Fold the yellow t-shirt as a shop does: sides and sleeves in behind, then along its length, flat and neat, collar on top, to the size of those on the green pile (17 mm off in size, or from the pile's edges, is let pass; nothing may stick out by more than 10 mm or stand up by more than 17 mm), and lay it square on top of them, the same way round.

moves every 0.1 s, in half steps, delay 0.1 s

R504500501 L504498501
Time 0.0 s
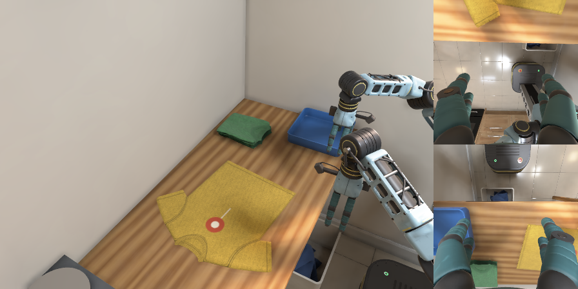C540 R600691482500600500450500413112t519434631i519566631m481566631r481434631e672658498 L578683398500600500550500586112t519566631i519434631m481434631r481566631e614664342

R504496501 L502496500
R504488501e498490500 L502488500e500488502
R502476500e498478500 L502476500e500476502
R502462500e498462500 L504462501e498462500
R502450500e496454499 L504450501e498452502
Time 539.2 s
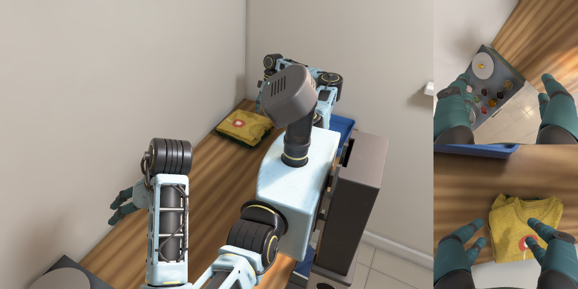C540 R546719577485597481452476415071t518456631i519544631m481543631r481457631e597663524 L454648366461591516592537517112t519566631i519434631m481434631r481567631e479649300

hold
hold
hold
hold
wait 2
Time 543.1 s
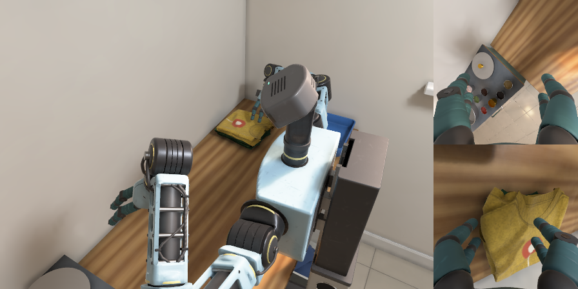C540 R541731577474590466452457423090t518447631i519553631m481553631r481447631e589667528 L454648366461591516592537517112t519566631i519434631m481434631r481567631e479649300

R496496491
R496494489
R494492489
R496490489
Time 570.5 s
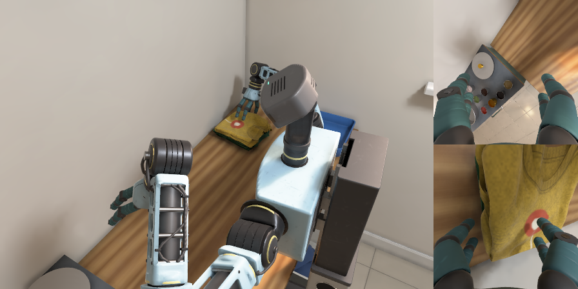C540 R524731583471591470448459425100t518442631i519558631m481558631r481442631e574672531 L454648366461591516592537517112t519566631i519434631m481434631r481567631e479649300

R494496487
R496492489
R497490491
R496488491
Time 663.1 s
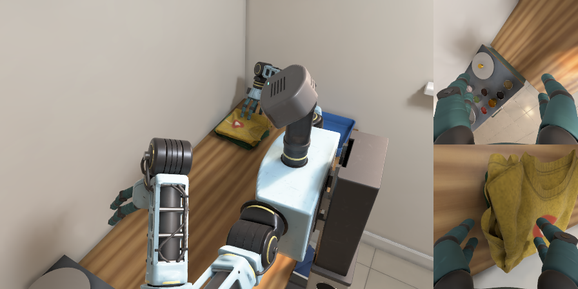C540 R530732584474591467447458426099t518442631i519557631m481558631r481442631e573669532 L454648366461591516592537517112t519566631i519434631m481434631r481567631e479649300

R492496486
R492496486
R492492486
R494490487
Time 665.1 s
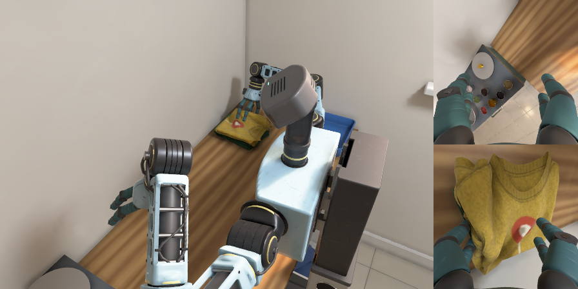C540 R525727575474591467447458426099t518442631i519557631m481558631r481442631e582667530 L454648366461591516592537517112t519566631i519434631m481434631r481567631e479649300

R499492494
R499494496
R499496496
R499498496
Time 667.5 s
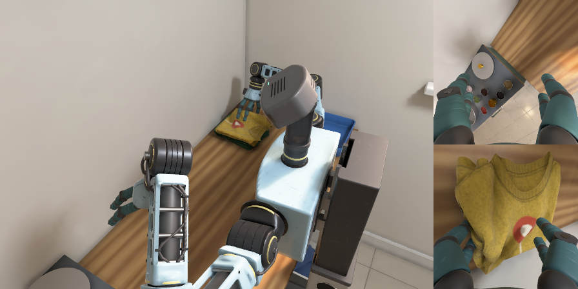C540 R526728576474591467447458426099t518442631i519557631m481558631r481442631e581667530 L454648366461591516592537517112t519566631i519434631m481434631r481567631e479649300

R510498512
R510500512
R512500514
R512500514
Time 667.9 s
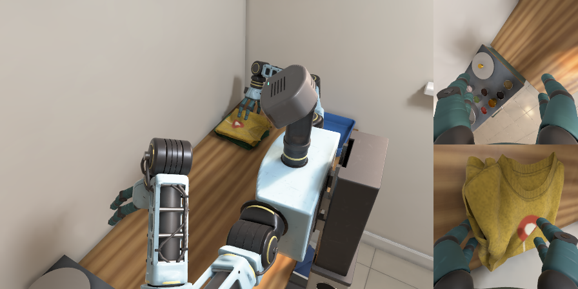C540 R527728578474591467447458426099t518442631i519557631m481558631r481442631e579668531 L454648366461591516592537517112t519566631i519434631m481434631r481567631e479649300

R514498515
R516498513502500502500
R518498513
R520500512
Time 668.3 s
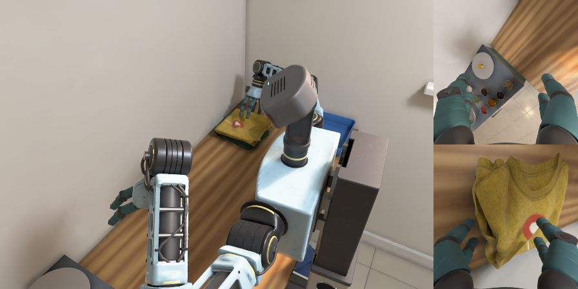C540 R529728581474591467448458426099t518442631i519557631m481558631r481442631e577668531 L454648366461591516592537517112t519566631i519434631m481434631r481567631e479649300

R522500512
R520500512
R518498511
R517498509
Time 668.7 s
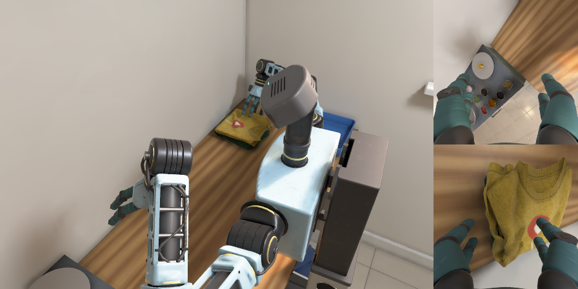C540 R532728583473590467448458426099t518442631i519557631m481558631r481442631e576668531 L454648366461591516592537517112t519566631i519434631m481434631r481567631e479649300

R517498507
R511498504
hold
hold
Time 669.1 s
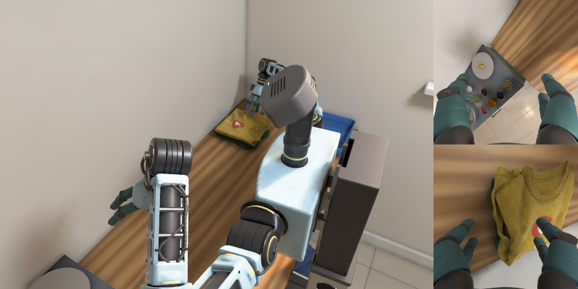C540 R535728585473591467448458426099t518442631i519557631m481558631r481442631e575669531 L454648366461591516592537517112t519566631i519434631m481434631r481567631e479649300

hold
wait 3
R503498496t500513500i500489499m500488500r500513500
R505500497
R505500495t500513500i500489500m500488500r500512500
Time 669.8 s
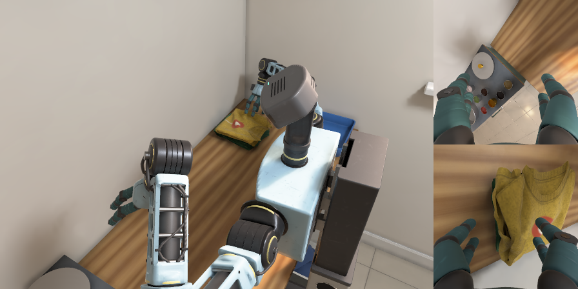C540 R535728585473591467448458426089t518448631i519553631m481553631r481447631e575669531 L454648366461591516592537517112t519566631i519434631m481434631r481567631e479649300

R505502495t500505501i500494501m500493501r500507501
R505500493500498500500t500516500i500475499m500475499r500524499
R505500493t500506500i500491500m500491500r500509500
R504500491t500516498i500476496m500477496r500524496
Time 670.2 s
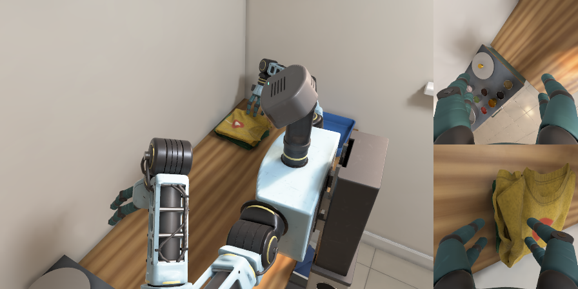C540 R536729584473591467448458426058t518462631i519537632m481536632r481464632e576669531 L454648366461591516592537517112t519566631i519434631m481434631r481567631e479649300

R504500491498500498500t500493500i500509500m500510500r500490500
R502500490i500511500
R502498490m500515501
R502498490
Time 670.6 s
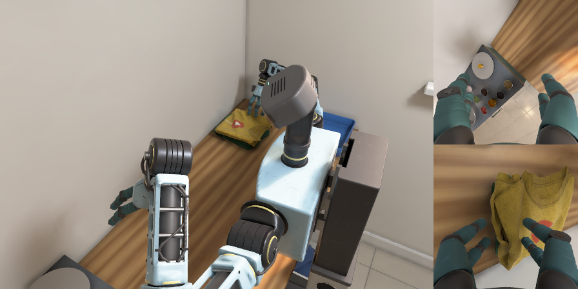C540 R536729583474591466448458426062t518460631i519538631m481538631r481462631e578668531 L454648366461591516592537517112t519566631i519434631m481434631r481567631e479649300

R502498490500498500500
R500498488
R498498487
R497496485
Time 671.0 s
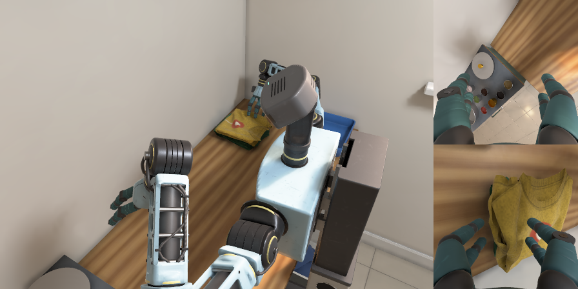C540 R536729582475591466448458425069t518458631i519542631m481543631r481457631e579668531 L454648366461591516592537517112t519566631i519434631m481434631r481567631e479649300

R495494483
R493494481
R494494479498500500500
R493496481
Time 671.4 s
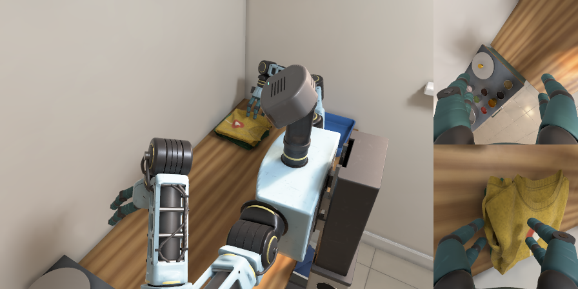C540 R535728579475591466448458425069t518458631i519543631m481543631r481457631e582668530 L454648366461591516592537517112t519566631i519434631m481434631r481567631e479649300

R493498482
R493498484
R495498485
R494498487
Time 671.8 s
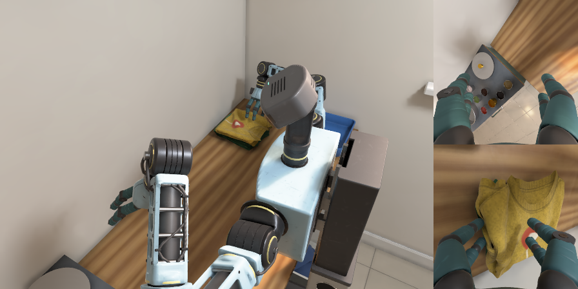C540 R534728576475591465448457426069t518458631i519543631m481543631r481457631e584667529 L454648366461591516592537517112t519566631i519434631m481434631r481567631e479649300

R494500487
R494500487
R494500487
R496500489
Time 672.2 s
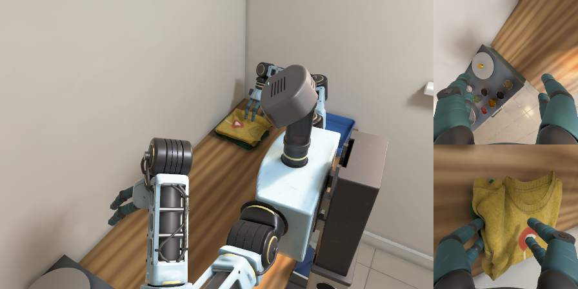C540 R533728574475590465448457426069t518457631i519543631m481543631r481457631e586667529 L454648366461591516592537517112t519566631i519434631m481434631r481567631e479649300

R497502491
R497502491
R497502491
hold
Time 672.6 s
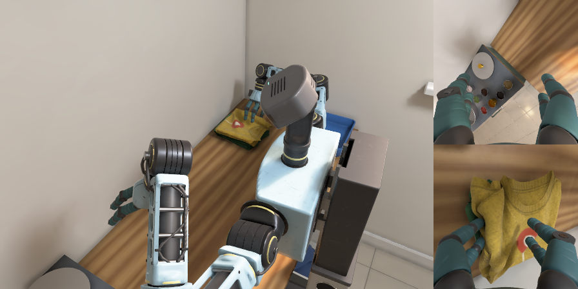C540 R532729573475590465448457426069t518457631i519543631m481543631r481457631e587667529 L454648366461591516592537517112t519566631i519434631m481434631r481567631e479649300

hold
hold
hold
Rt501499500
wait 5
Rt499500500
hold
hold
R501500496
hold
R501502496
hold
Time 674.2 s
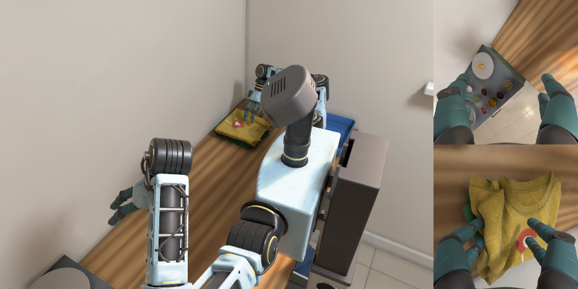C540 R532729573475590465448457426070t518457631i519543631m481543631r481457631e587667529 L454648366461591516592537517112t519566631i519434631m481434631r481567631e479649300

R498502498t500501499
R498502498
hold
R501502496
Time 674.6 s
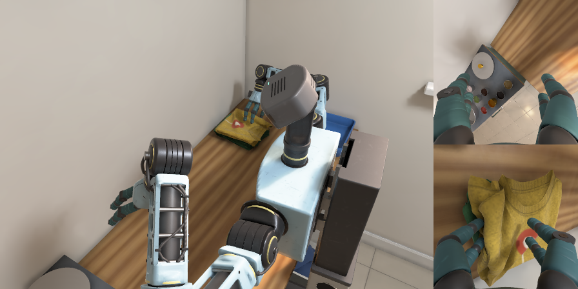C540 R532730572475591465448457426069t518457630i519543631m481543631r481457631e587667529 L454648366461591516592537517112t519566631i519434631m481434631r481567631e479649300

hold
R501504496t501500501
R499504496
R499506496
hold
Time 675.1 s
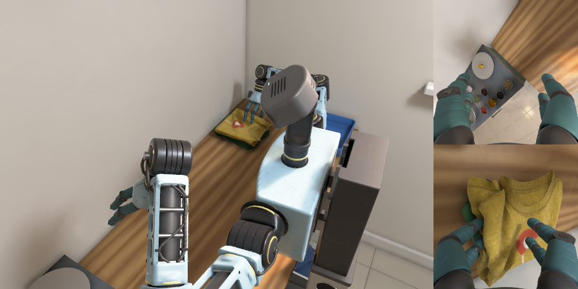C540 R532730572475591466448458426069t519457631i519543631m481543631r481457631e587667529 L454648366461591516592537517112t519566631i519434631m481434631r481567631e479649300

R500500498500500500500
hold
hold
hold
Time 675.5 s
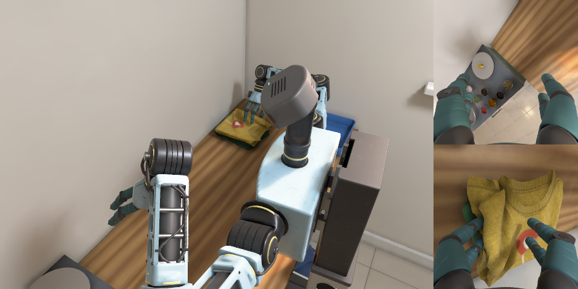C540 R531730572475591467448459425069t519457631i519543631m481543631r481457631e588667528 L454648366461591516592537517112t519566631i519434631m481434631r481567631e479649300

Rt499500500
R500500498r500501500
hold
hold
hold
R500502498
hold
R500504498t500499500
hold
hold
hold
R500502498t501500500
hold
Rr500499501
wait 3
Rr500499500
Rt499500500
hold
hold
R500500498r500498500
R502496500
R502494502
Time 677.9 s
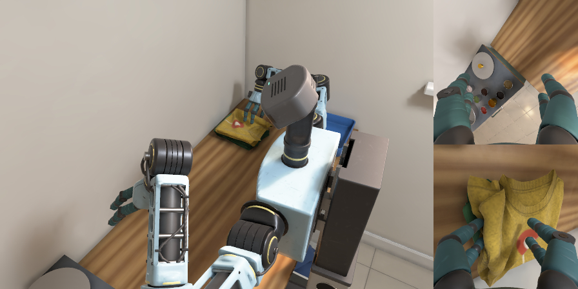C540 R532730572475591467448459425069t518457631i519543631m481543631r481458631e587667528 L454648366461591516592537517112t519566631i519434631m481434631r481567631e479649300

R503494505
R507494505
R509496508r500501500
R508496510r500501500
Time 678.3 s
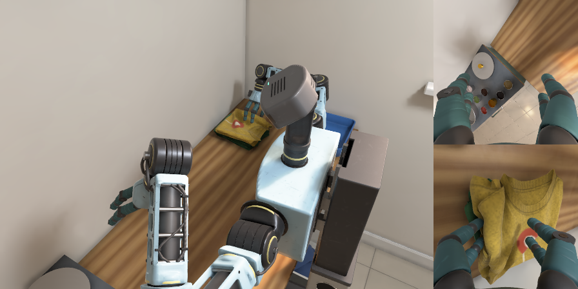C540 R532729573475591466448458426069t518457631i519543631m481543631r481456631e587667529 L454648366461591516592537517112t519566631i519434631m481434631r481567631e479649300

R508496510
R508496510
R508496510500500500500
R508496510
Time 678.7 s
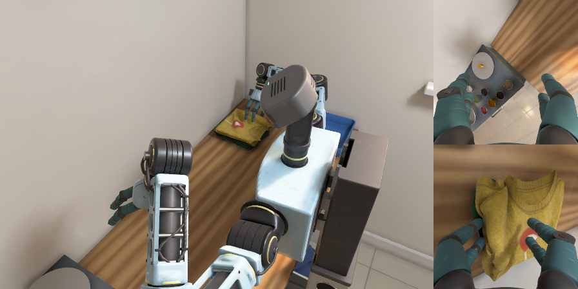C540 R533729575475591466448458426069t518457631i519543631m481543631r481457631e586667529 L454648366461591516592537517112t519566631i519434631m481434631r481567631e479649300

R506494509
R505494507
R503492505
R504490503502500498500
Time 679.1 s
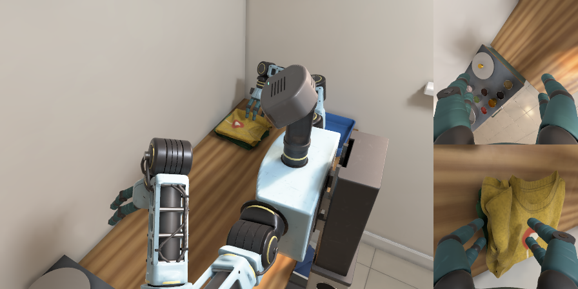C540 R534728577475591466448458426069t518457631i519543631m481543631r481457631e584667529 L454648366461591516592537517112t519566631i519434631m481434631r481567631e479649300

R502488500
R502484500505498497500
R500482498505498497500i500499500
R500480500505498495500t500508500i500488500m500489500r500511500
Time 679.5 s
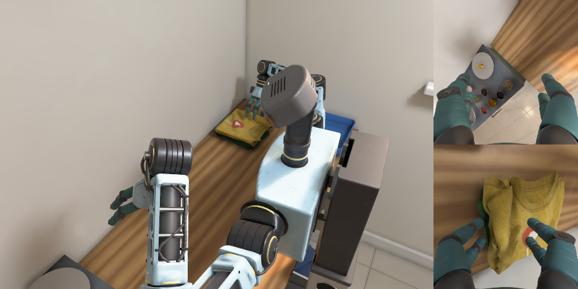C540 R534727578476591467448459425069t518457631i519543631m481543631r481457631e584667529 L454648366461591516592537517112t519566631i519434631m481434631r481567631e479649300

R500478500505498495500t500505500i500495500m500496500r500505500
R500478500505498495500t500501500i500499500m500499500r500501500
R500476498505500497500t500510499i500485498m500485498r500515498
R500478498505500497500t500503500i500498500m500497500r500503500
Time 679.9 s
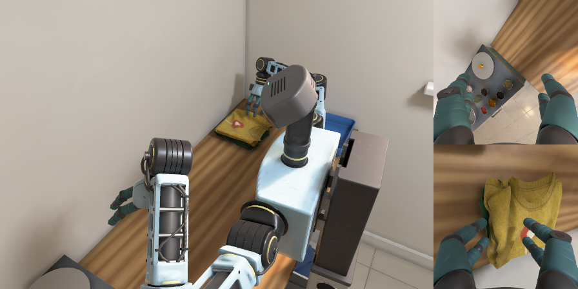C540 R534723578479593469448463423059t518462631i519537631m481538631r481462631e585666529 L454648366461591516592537517112t519566631i519434631m481434631r481567631e479649300

R498480498505498497500t500511499i500484498m500484498r500516498
R498486500507498495500t500501500i500502500m500501500r500499500
R498490500507498495500t500503500i500499500m500499500r500501500
R498494498507498495500i500503501
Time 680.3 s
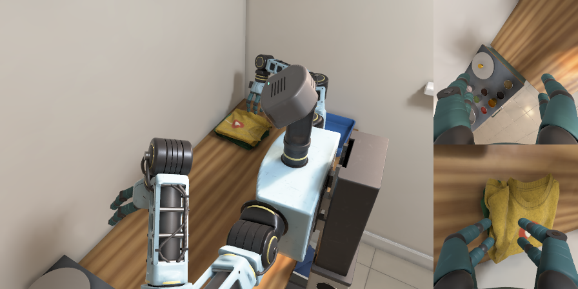C540 R534720578482594472447466422040t518470631i519527630m481527630r481473630e585666529 L454648366461591516592537517112t519566631i519434631m481434631r481567631e479649300

R499496496507500495500t500504501i500498501m500498501r500502501
R497498495509500496500t500508499i500488498m500487498r500512498
R495498493509500494500t500504500i500496500m500496500r500504500
R495498493509500494500t500505499i500493499m500493499r500507499
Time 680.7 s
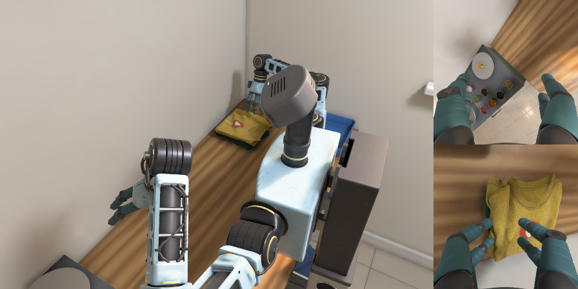C540 R534720578485596476447472420037t518473631i519526631m481526631r481473631e586666529 L454648366461591516592537517112t519566631i519434631m481434631r481567631e479649300

R494500491509498494500t500513496i500482494m500482494r500518494
R494500491509498496500t500504499i500494499m500494499r500506499
R494500489509498496500t500512496i500482493m500481493r500518493
R494502489509500496500t500498502i500503502m500503502r500497502
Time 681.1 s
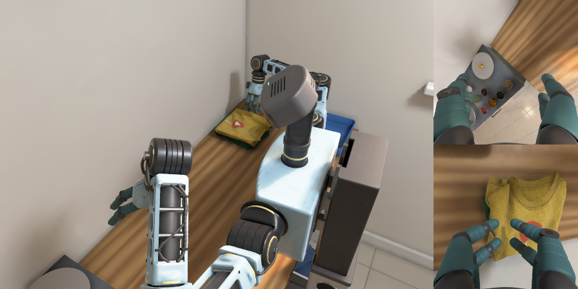C540 R533720577488598481447478418013t518484628i519513628m481512628r481487628e588665528 L454648366461591516592537517112t519566631i519434631m481434631r481567631e479649300

R492502486509500494500t500506499i500490497m500491497r500509497
R492502486507500495500t500498504i500507505m500508505r500493505
R490504486507500495500t500502500i500497500m500496500r500503500
R492504486507500495500t500512495i500484493m500483492r500517493
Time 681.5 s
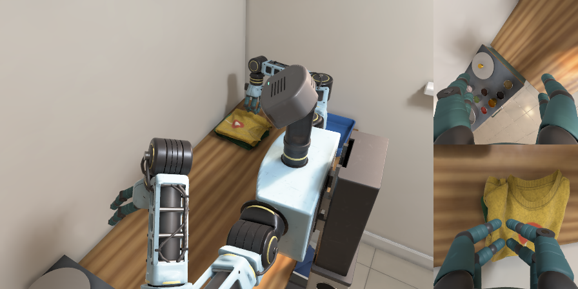C540 R531720576492599486446484417005t518487629i519508627m481508627r481491627e589665528 L454648366461591516592537517112t519566631i519434631m481434631r481567631e479649300

R492506486507500495500t500503501i500500502m500500502r500500502
R492506486507498495500r500497503
R490506486507498495500t500499503
R492506486507500495500t500504498i500494498m500492497r500507497
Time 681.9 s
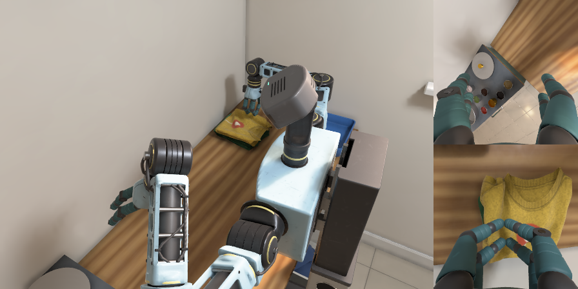C540 R530722574494599490446489417001t518490630i519507629m481508630r481492629e590665528 L454648366461591516592537517112t519566631i519434631m481434631r481567631e479649300

R492506488507500497500t500511495i500483492m500483492r500517492
R496504491t500500501i500502501m500502501r500499501
Rt500498502r500496502
Rt500497501
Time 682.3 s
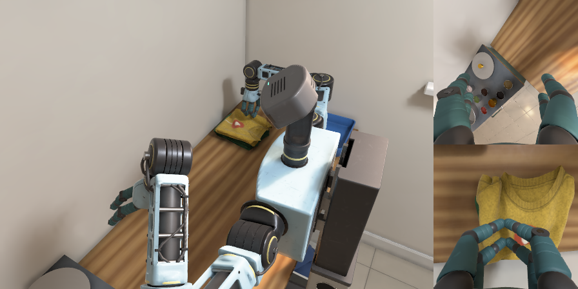C540 R528723572497600494446493416000t518492630i519504629m481506629r481494629e590665528 L454648366461591516592537517112t519566631i519434631m481434631r481567631e479649300

Rt500499500
Rm500501500
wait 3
R500502498
R500504498
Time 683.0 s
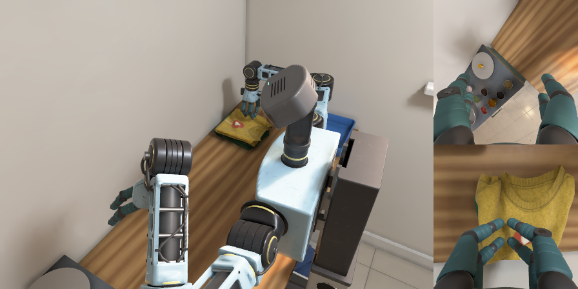C540 R528723572497600494446493416004t518490631i519510631m481510631r481490631e590665527 L454648366461591516592537517112t519566631i519434631m481434631r481567631e479649300

R500508498
R500508498
R501508496502500498500
R501508496
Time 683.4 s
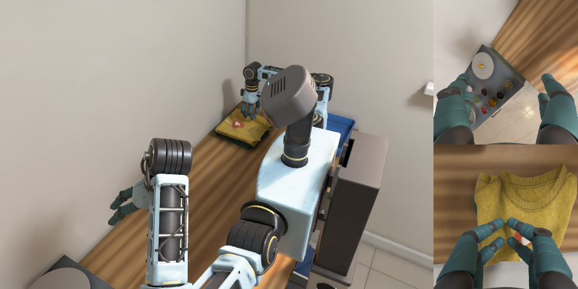C540 R528724572497600494446493416004t518490631i519510631m481510631r481490631e590666528 L454648366461591516592537517112t519566631i519434631m481434631r481567631e479649300

R501510496
R500510498
R500510498
R500510498
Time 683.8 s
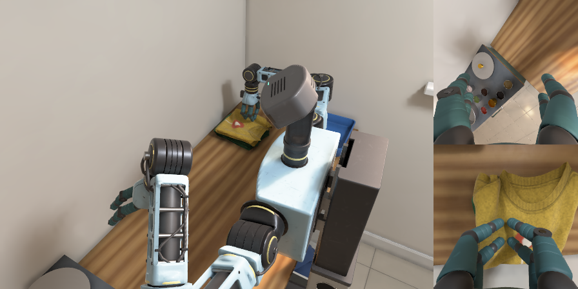C540 R528726572497600495446495416004t518490631i519510631m481510631r481490631e590666528 L454648366461591516592537517112t519566631i519434631m481434631r481567631e479649300

R501510496
R501512496
R501510496
R500510498
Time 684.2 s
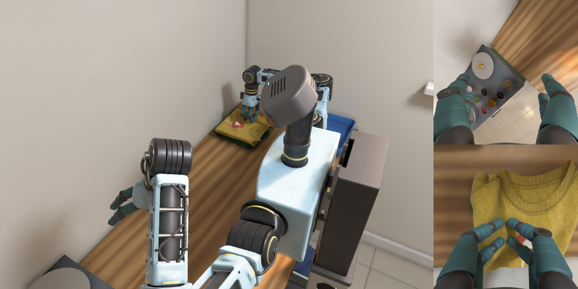C540 R528728571497600495446495416004t518490631i519510631m481510631r481490631e590666528 L454648366461591516592537517112t519566631i519434631m481434631r481567631e479649300

R500510498
R502510498
R502508498
R500508498
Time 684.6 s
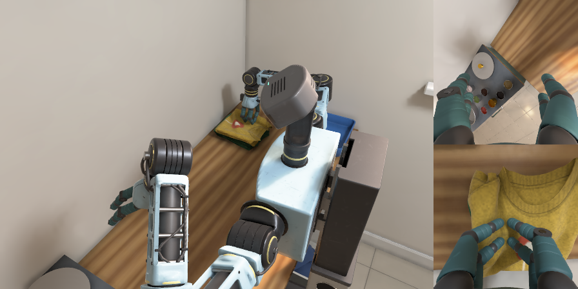C540 R528730571497600495446495416004t518490631i519510631m481510631r481490631e590666528 L454648366461591516592537517112t519566631i519434631m481434631r481567631e479649300

R500508498502500500500
hold
hold
hold
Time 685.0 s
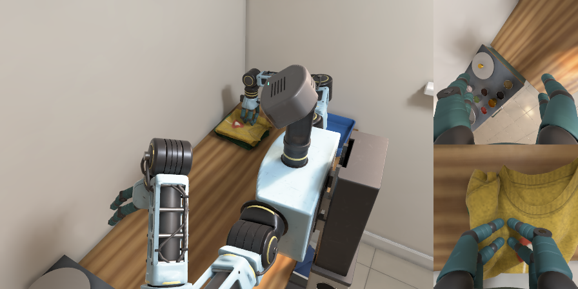C540 R528732571497600496446495416004t518490631i519510631m481510631r481490631e590666528 L454648366461591516592537517112t519566631i519434631m481434631r481567631e479649300

R500500498
Rt501500500
hold
R500502498
hold
Rt500500501r500500501
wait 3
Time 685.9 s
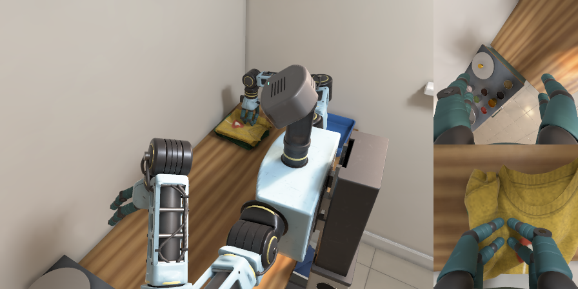C540 R528732571497600496446495416003t519490632i519510631m481510631r481490632e590666528 L454648366461591516592537517112t519566631i519434631m481434631r481567631e479649300

R502500500
R504500503t499500500
R504500503
R504498503t499499499
R503498505
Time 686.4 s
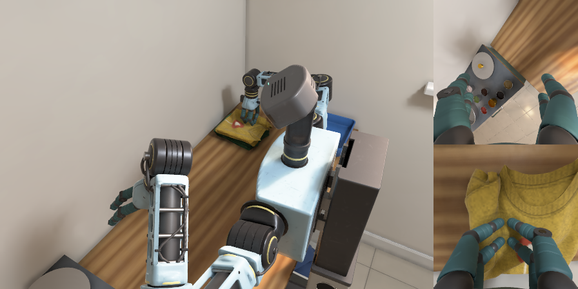C540 R528732571497600496446495416004t518490632i519510631m481510631r481491632e590666528 L454648366461591516592537517112t519566631i519434631m481434631r481567631e479649300

R505498505r500499499
R505500505
R505500505t501500500
hold
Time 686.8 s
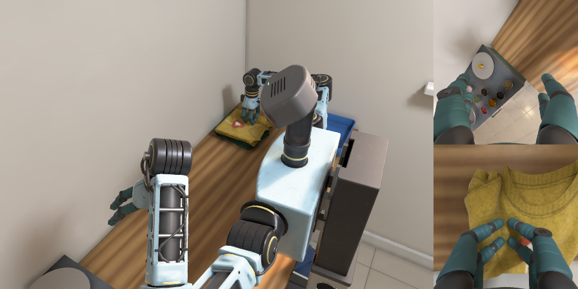C540 R529732572497600496446495416004t518490631i519510631m481510631r481490631e590666528 L454648366461591516592537517112t519566631i519434631m481434631r481567631e479649300

R504498503
R504498503t500502499i500495498m500496498r500503499
R505498505t500506498i500489496m500490496r500509497
R505500505t500509496i500484492m500485493r500514493
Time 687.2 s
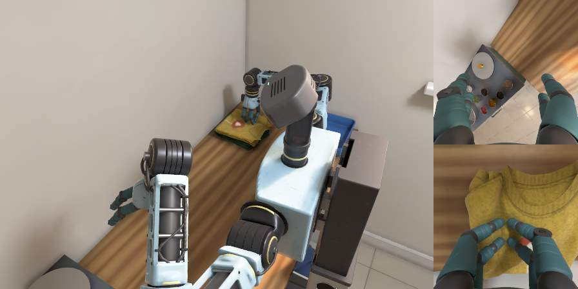C540 R529732573497600496446495416002t519491630i519509631m481509630r481491630e589666528 L454648366461591516592537517112t519566631i519434631m481434631r481567631e479649300

R503500505i500487494r500512494
R504500503t500505498i500491496m500491496r500509496
R504498503t500503499i500494498m500494498r500506498
R506498503t500502499i500496498m500495498r500504498
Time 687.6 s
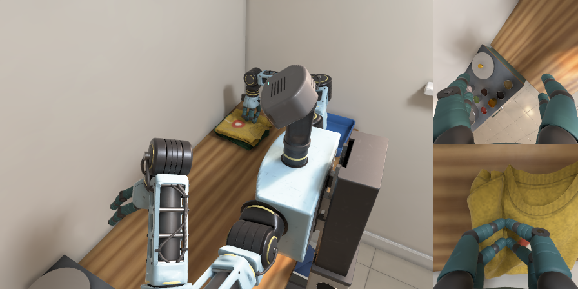C540 R529732574497600496446495416000t519493629i519505629m481506629r481494629e589666528 L454648366461591516592537517112t519566631i519434631m481434631r481567631e479649300

R505498505t500501500i500497499m500497499r500503499
Ri500498499m500498499r500502499
Rt500500501i500499500m500499500r500501500
Ri500500501r500500501
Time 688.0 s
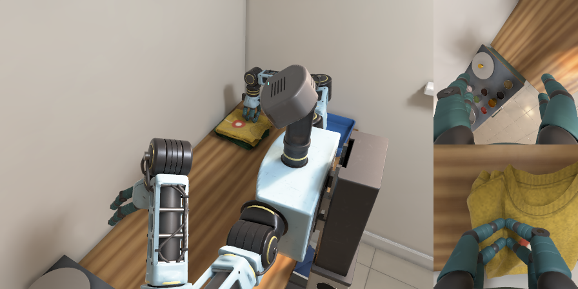C540 R530732575497600496446495416000t519492630i519506630m481507630r481493630e589666528 L454648366461591516592537517112t519566631i519434631m481434631r481567631e479649300

Rt500499500m500500501
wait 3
R500496498t500500501
R500492498i500501500
R500488498r500499500
R502486498t500501500r500500499
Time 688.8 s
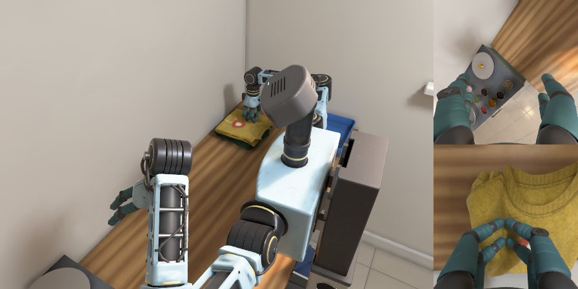C540 R530731575497600496446495416000t519491631i519507631m481507631r481493631e589666528 L454648366461591516592537517112t519566631i519434631m481434631r481567631e479649300

R502484498i500499500
R502484498r500501500
R500484498
R500484498t500498500i500503500m500503500r500498501
